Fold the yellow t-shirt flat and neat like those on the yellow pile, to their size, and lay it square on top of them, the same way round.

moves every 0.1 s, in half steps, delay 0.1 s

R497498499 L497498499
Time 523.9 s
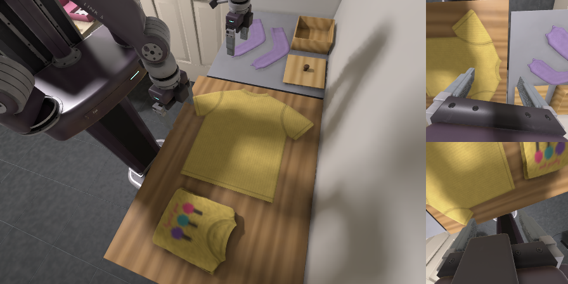C561 R465620336501600499447500415094e419511332 L513628420499600500553501585094e468516414

B503500506
B509501520
B516502538
B522504551
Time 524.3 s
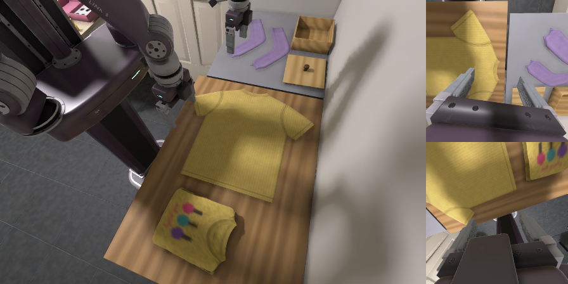C561 R468620338501600499450500413094e422511332 L512627424499600500550501587094e469516415

B525504557
B523504553
B518503541
B510501523
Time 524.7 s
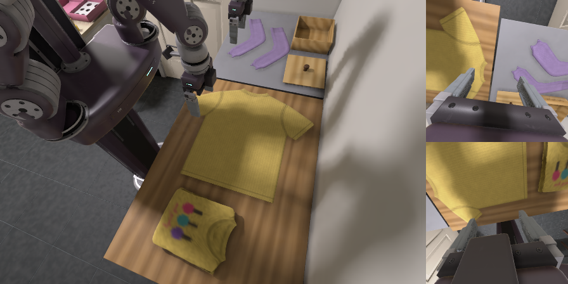C561 R484620348500600500464500407094e437511335 L514628439499600500535501594094e471516424

hold
hold
hold
hold
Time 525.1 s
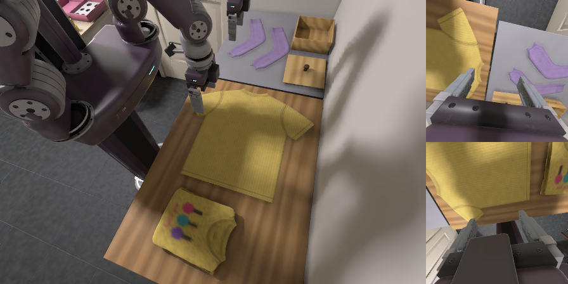C561 R484620350501600500467500406094e441510336 L512627442499600500533501594094e470516426

hold
hold
hold
hold
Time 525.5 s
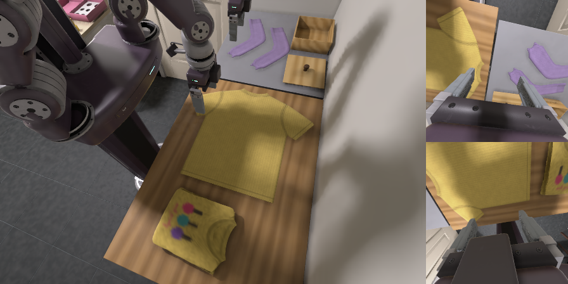C561 R485620350500600500467500406094e441511336 L513628442499600500533501594094e471516426

hold
R496500497 L496500497
R494510492 L492510488500496500500
R488520484500500500495 L485522478500494500495
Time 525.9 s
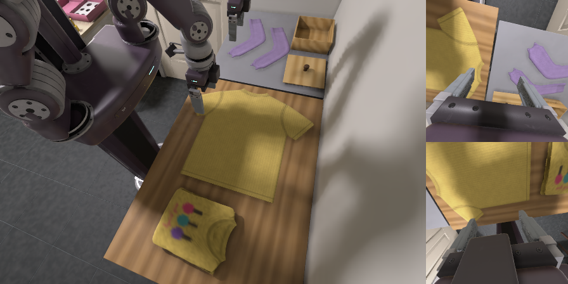C561 R485620350501600500467500406094e441511336 L513628441499600500533501595094e471516426

R482528480 L479530470500492500500
R480532476500500500497 L475532465501490497497
R479536475 L471536463501488497500
R476540474500500500496 L470540461499488498496
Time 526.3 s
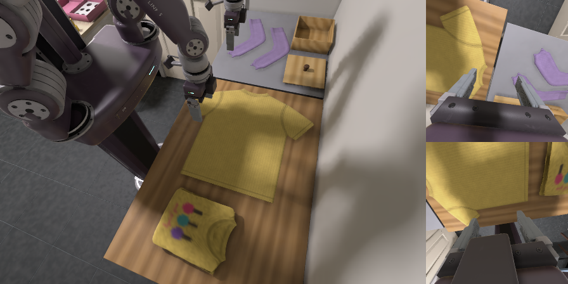C561 R481628345500600500467500406086e444513335 L508636434500600500525500597085e473518423

R474544473 L467544458500488500500
R473546471500500500496 L465546455500486500495
R472548469 L463546451499484498500
R469550468500500500495 L462544452499484498495
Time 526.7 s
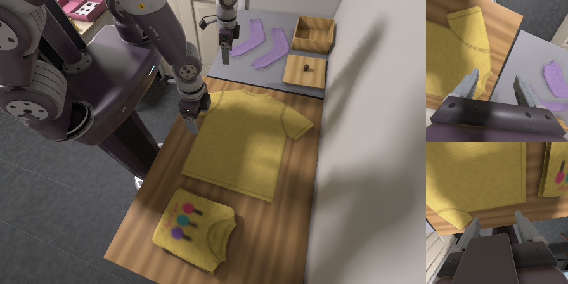C561 R477637340500600500467500406078e447516334 L502645426500600501516499599076e475522420

R468552469 L459544451499484498500
R470552470499500498495 L459544451497484499495
R470552470 L456544450498484501500
R468552471500500500494 L454542451500482500495
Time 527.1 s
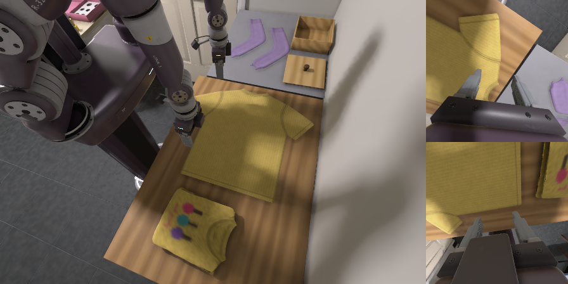C561 R471649333500600500467500406068e454523331 L494655415500600500504500600067e479528415

R466552470 L447540454500482500500
R466550470499500498495 L443536459500482500495
R465546472 L443532463499482498500
R466546476499500498496 L442532466497482499497
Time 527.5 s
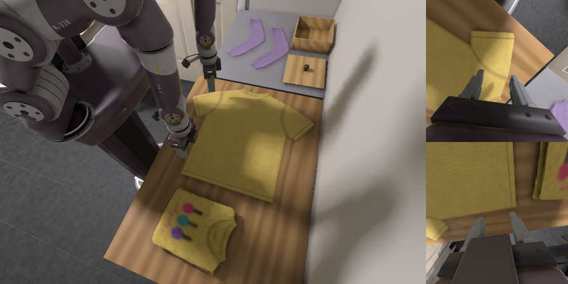C561 R464661327500600500467500406057e460533328 L483664406500600501490499599057e481535406

R473546480500500500500 L446534470497484499500
R479546483 L450534475498488501500
R483544488 L457534480498490501500
R486542493500500500497e523546493 L462536485498492501496
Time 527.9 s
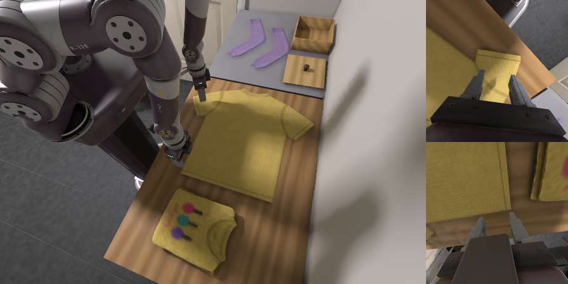C561 R459671323500600500467500406053e465543323 L472672400500600501479499598054e481544398

R489536496 L468534489499494498500
R492530497 L474530492499496498500
R495518498499500498500 L484516494
L493504499
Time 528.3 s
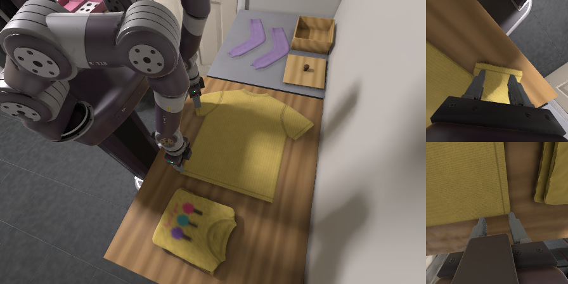C561 R458679322500600500467500406050e469552322 L466679397500600501475500597050e481553391

hold
hold
hold
hold
hold
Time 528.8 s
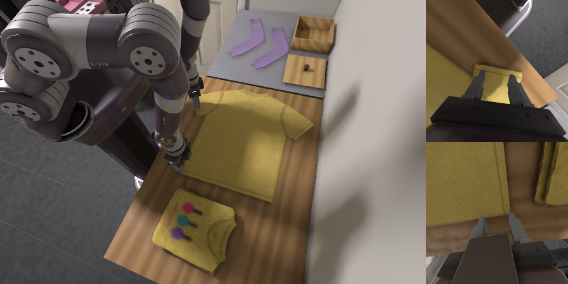C561 R457679322500600500467500406050e469553322 L466679397500600500475500597050e481553391

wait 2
R498508501 L497510499500498500500
R499518503 L497520499
R499524503 L496524500
R499522503 L496522502
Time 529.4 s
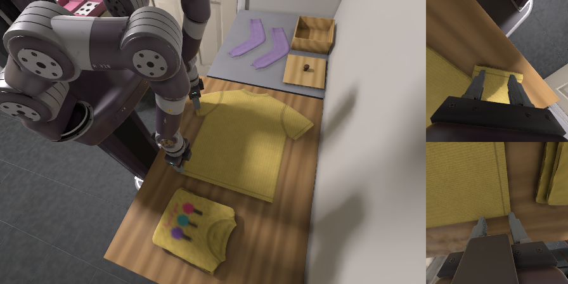C561 R457681322500600500467500406050e469555323 L465681397500600500474500597050e481556391

R499512503 L498512501500500500500
R498502501
hold
hold
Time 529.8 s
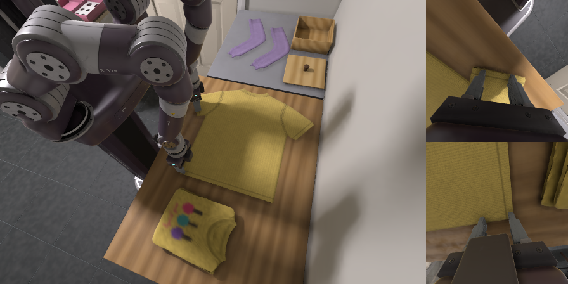C561 R458684323500600500467500406050e470559323 L465685397500600500474500597050e482559391

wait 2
R498500501 L498500501
R498502501 L498502501
R498504501 L497502499
L497502499
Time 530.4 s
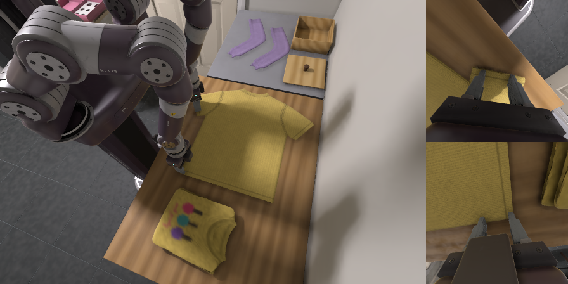C561 R457685323500600500467500406050e470559323 L465685397500600500474500597050e482560391

R499502498 L498502501
R499502498 L498504501
R498504501
R498504501 L497502499
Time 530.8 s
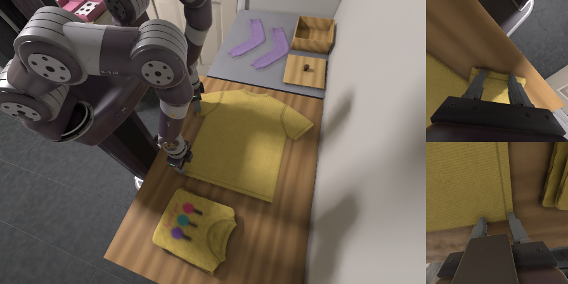C561 R458685322500600500467500406050e470560323 L465686397500600500474500597050e482560391

L497502499
R498504501 L498504501
R498504501500500500494 L500504500500500500494
R499502503
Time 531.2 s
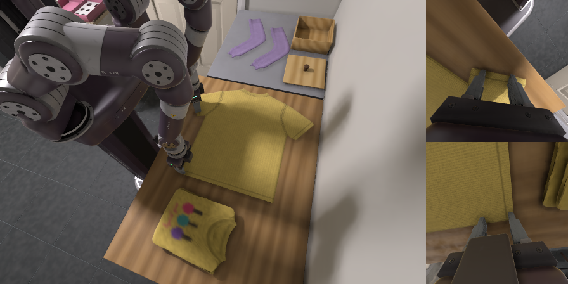C561 R457686323500600500467500406050e470560323 L465686397500600500474500597049e483561391

R500502504500500500494 L498502501500500500490
R501504506 L498502501500500500490
R501502506500500500493 L500502500500500500490
R501502506
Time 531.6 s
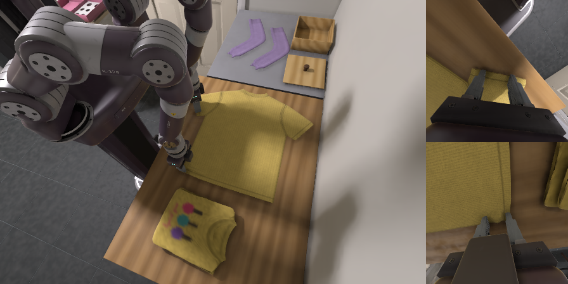C561 R458686323500600500467500406038e470560324 L465686397500600500474500597050e483561391

R500504504501500502494 L498502501500500500490
R501502506 L498502501500500500490
R501502506500500500494 L498502501500500500490
R501504506
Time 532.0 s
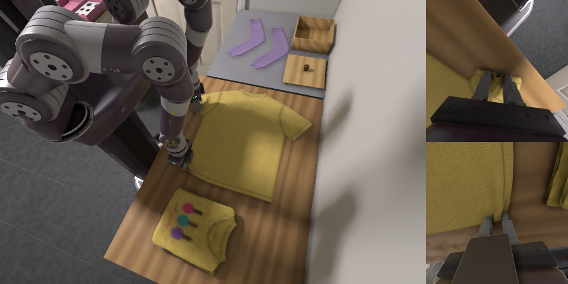C561 R458686324500600500467500406025e470560326 L465687397499600500474499597030e483561391

R500504504502500499493 L498502501499500498490
R500502504
R498502505500500500496 L497504499500500500495
R499504507
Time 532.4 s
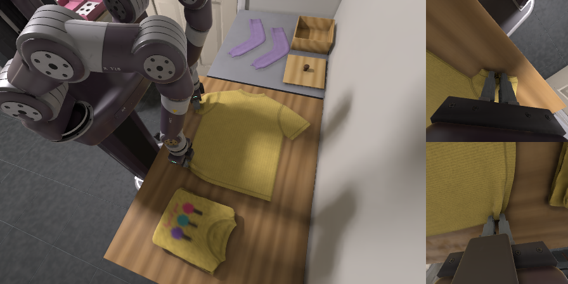C561 R459686325500600500467500406013e470560326 L465686397500600500474500597014e483561391

R501502506501500502495 L498502501500500500495
R501502506
hold
R499504503
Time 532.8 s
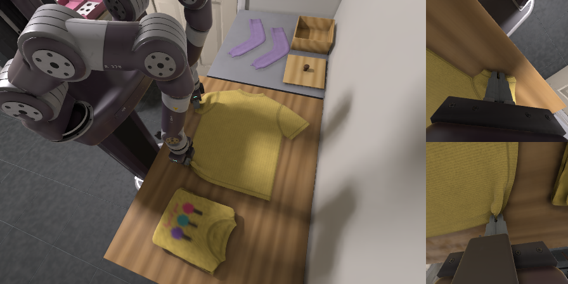C561 R459686327500600500467500406004e470560328 L465687397500600500474500597004e483561391

hold
hold
R498502501
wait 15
R498498501 L498492501500504500500
R498494501503500501500 L500480500501508502500
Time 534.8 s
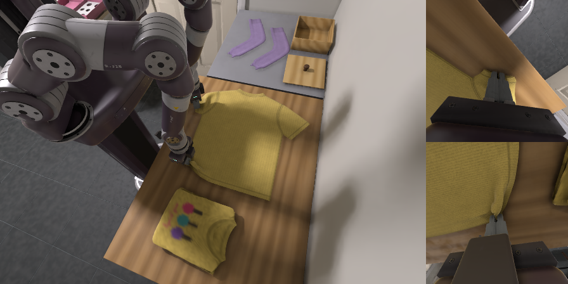C561 R459686327500600500467500406004e470560328 L465686397500600500474500597004e483561391

R498486501 L502468499501512502500
R499480498502500504500 L503460496501514502500
R501476497503500505500 L509452496501518502500
R505474497503500505500 L514446493501520502500
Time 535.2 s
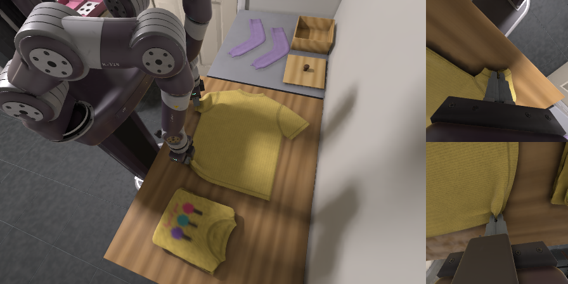C561 R459683327498600501467501406004e470556327 L466679397499600500484499599004e481552391

R511472495501500506500 L524446491502522504500
R513472494501500506500 L530446488502524504500
R516474492503500505500 L538448486500524504500
R518478491503500505500e397488484 L543454484499522503500
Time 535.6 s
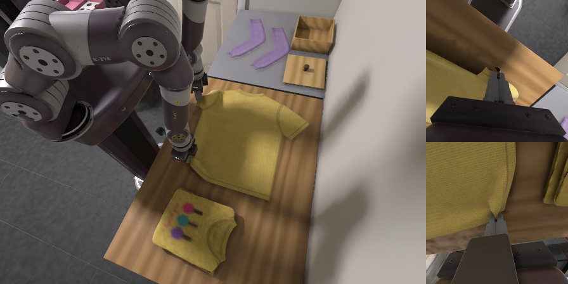C561 R462677326494600503467500406004e469550324 L472668395497600501501499600004e478539393

R520480491503500505500 L549458481501522502500
R525478484499500507500e447490485 L550464480501522502500
R532480478499500507500e482488482 L554470479502524504500
R538476478500500509500e488488484 L558476477500524504500
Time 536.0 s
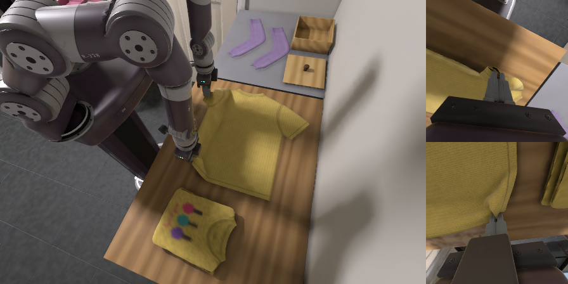C561 R465674325492600505467502406004e467548322 L482660392496600502515499599004e477533393

R541482478500500513500e473502484 L562482477499522503500
R535490472496500515500e531498476 L559490479499522503500e508508498
R530486475493500514500 L556492478499520503500
R526502485496500511500e483520497 L556500478498520501500
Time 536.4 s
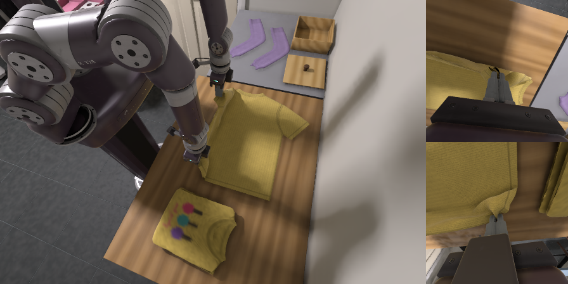C561 R472671322488599508467504406004e468545318 L495656387493600502532500595004e478532393

R522510490497500508500e432542501 L554510479498520501500
R518502491497500508500e426540507 L545508483500518500500
R517500490494500512500e440540509 L538506486500516500500
R517506490e452546512 L532512487500514500500
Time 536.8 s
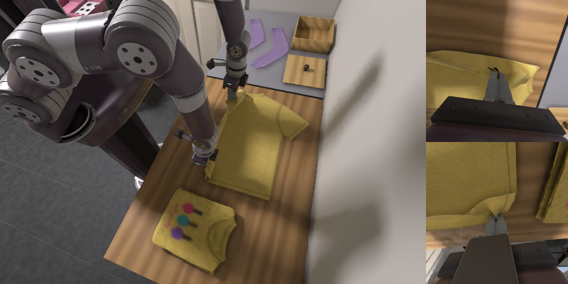C561 R477671320486598511468506406004e468548315 L507658383491600503546501589004e485537390

Re456544514 L521508492
R520506491e456544514
Re455544512
Re455544512
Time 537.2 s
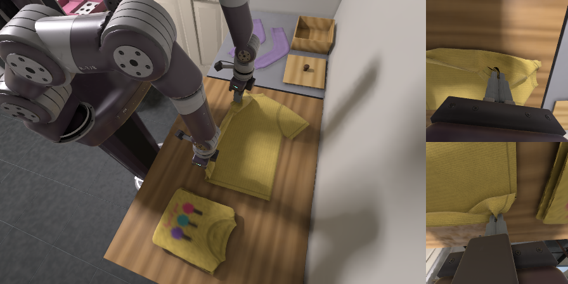C561 R477671320486598511468506406004e468548315 L511660381491600503550502586004e486539390

Re455544512 L497498499500502500500
Re455544512
Re455544512
Re455544512
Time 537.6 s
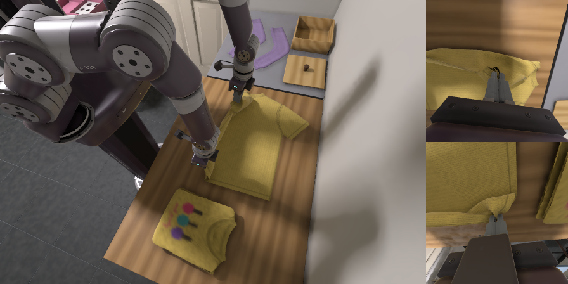C561 R477671320486598511468506406004e468548315 L511659381491600503551502586004e486539390

Re455544512
Re455544512 L496498502
Re455544512 L495496503
Re455544512
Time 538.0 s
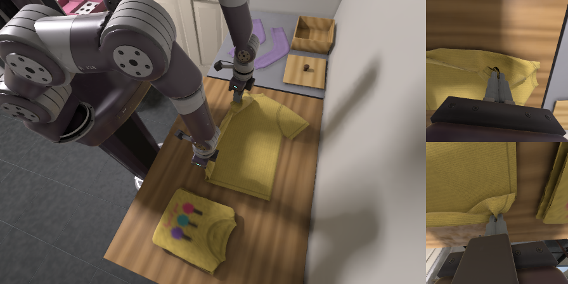C561 R477671320486598511468506406004e468548315 L511659381491600503551502586004e486539390

Re455544512
Re455544512
Re455544512
Re455544512
Re455544512
Re455544512
hold
Re543508488
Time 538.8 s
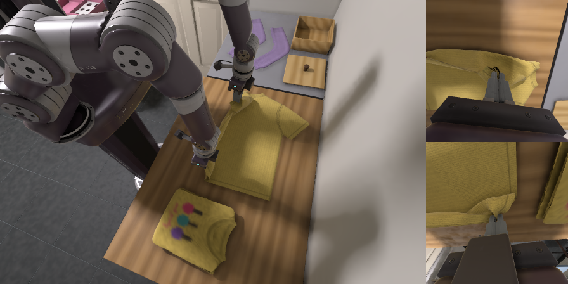C561 R477671320486598511468506406004e468548315 L511659382491600503551502586004e486539390

R485506505499500498500 L495500503499498498500
R472502511497500495500 L485502505499494498500
R477496507496500495500 L474496510498490496500
R480502505495500498500 L466500512498488496500
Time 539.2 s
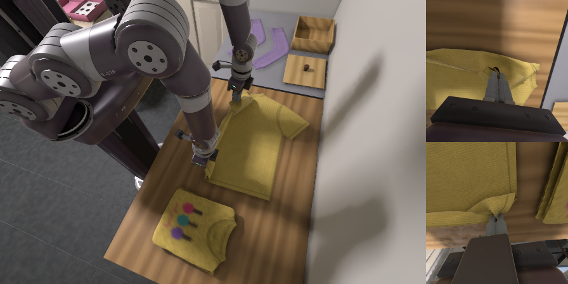C561 R476672320487599510468505405004e473546316 L508659383492600503547501588004e486537390

R484502503495502498500 L466504512500486496500
R486504504495502498500 L465508514501484497500
R485506505495500498500 L461508516499484498500
R481506507494500496500 L458510518498484496500
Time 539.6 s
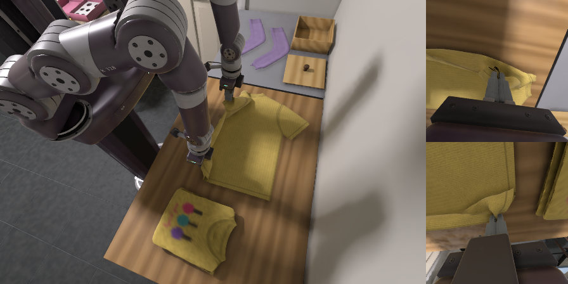C561 R473673321488599506467502406004e473546318 L502661385494600502538501592004e484536391

R483504506495500494500 L456512519500482496500
R481506507497500495500 L456512519500480496500
R480510505497500495500 L455514517501482497500
R482510504497500495500 L458518518501482497500
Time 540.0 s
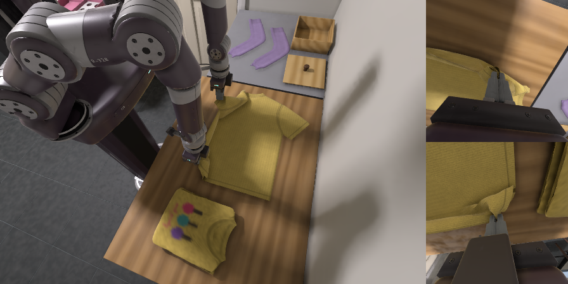C561 R470674322492600503467500406004e471548321 L493664389497600501525500597004e482537392

R482510504497500495500 L458522518498482496500e516518497
R485512505497500495500 L459524517498482496500
R487512506497500495500 L461526516499484498500
R486510504497500495500 L463526515499484498500
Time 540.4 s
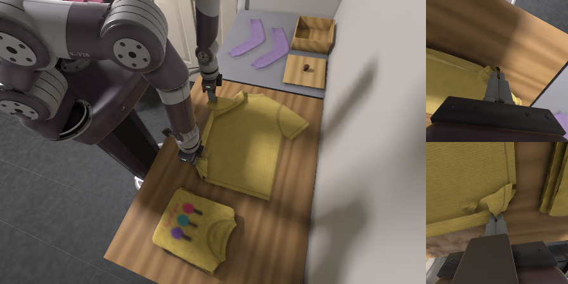C561 R467677323496600501467499406004e464550323 L484669392499600500512500599004e484540392

R488510503499500494500 L468522513499486498500
R490510502 L472520511499488498500
R492506502500500496500 L479514508500492500500
hold
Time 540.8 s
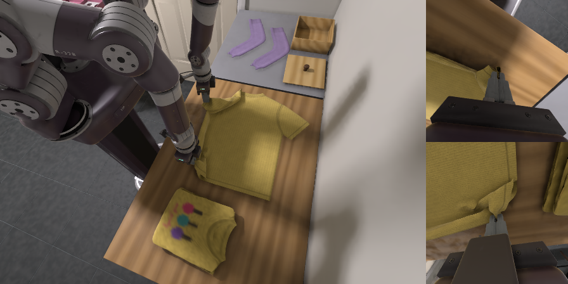C561 R465679324499600500467500406004e458553324 L477674395500600499503501600004e485546393

L496500502
hold
hold
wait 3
R493500503 L489500501502494499500
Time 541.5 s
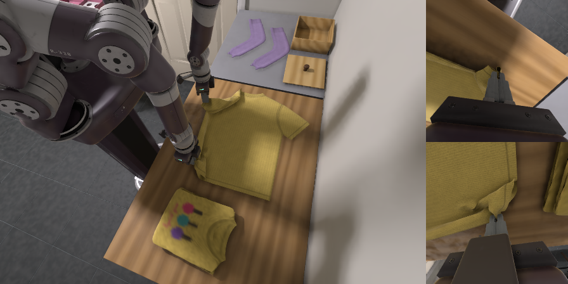C561 R465680324500600500467500406004e456553324 L477674395500600499502501600004e486547393

R486502504 L481504502502490499500
R483504506 L473508504499486498500
R480506505499502503500 L469510504499484498500
R478506506 L465516506500482500500
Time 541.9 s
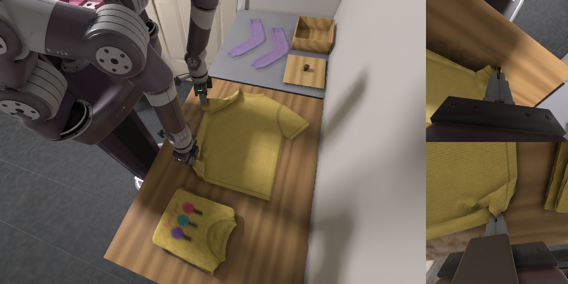C561 R463680325500600500467500406004e454554325 L474675396500600500496500600004e485549392

R479508508500500500500 L465520506500482500500
R481510507 L465524506500482500500
R482510504 L467526505500484500500
R485510505 L470526503500486500500
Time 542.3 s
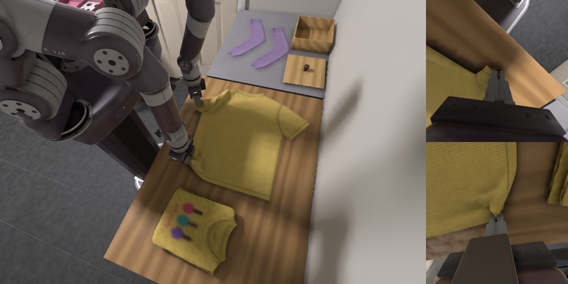C561 R459683326500600500467500406004e450557326 L466681397500600500481500598004e485557389

R488508503 L475522503500488500500
R492504502 L486512502
L494504501
hold
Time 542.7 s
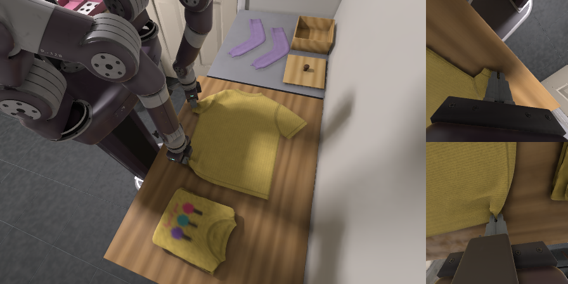C561 R457684327500600500467500406004e449558327 L462685397500600501475499597004e484561387

hold
hold
R496502495500500500514 L498498501500500500515
R495504489500500500530 L498498501500500500535
R493502486
